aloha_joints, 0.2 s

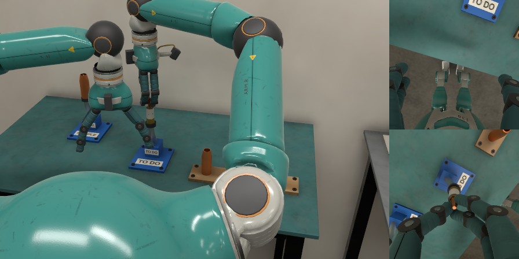R joints 147 46 -100 72 -57 91 38, 565 -60 1019, 0 0 -100, -97 -26 0, 0, tips 0 -9 145, 12 8 147, -12 1 144. L joints 133 47 -69 106 -68 97 1, 409 6 992, 0 0 -100, 0 -100 0, 126, tips 0 75 145, 12 -74 147, -12 -74 147. Torso joints 361. Base. Camera -417 -122 1502, 86 -5 -50, -5 -100 1
[2.320, 0.814, -1.206, 1.846, -1.189, 1.702, 0.026, 1.00, 0.000, 0.075, 0.145, 0.012, -0.074, 0.147, -0.012, -0.074, 0.147, 2.572, 0.802, -1.743, 1.256, -0.994, 1.580, 0.658, 0.00, 0.000, -0.009, 0.145, 0.012, 0.008, 0.147, -0.012, 0.001, 0.144, 0.361, 0.000, 0.000, 0.000]

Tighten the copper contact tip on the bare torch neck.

[2.320, 0.814, -1.206, 1.848, -1.189, 1.701, 0.027, 1.00, 0.000, 0.075, 0.145, 0.012, -0.074, 0.147, -0.012, -0.074, 0.147, 2.603, 0.789, -1.807, 1.237, -0.945, 1.559, 1.151, 0.00, 0.000, 0.001, 0.141, 0.012, -0.002, 0.142, -0.012, -0.002, 0.143, 0.361, 0.000, 0.000, 0.000]
